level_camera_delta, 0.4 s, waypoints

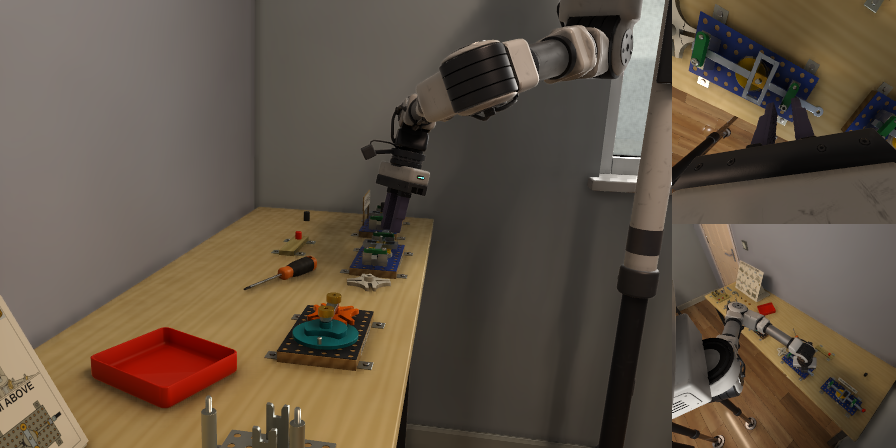R 121 287 1235, -19 98 -10, -49 0 87, 22. Base. Camera 350, 1 23 97, 100 -3 0

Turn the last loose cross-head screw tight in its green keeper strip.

R500500499517435483500 B500500500
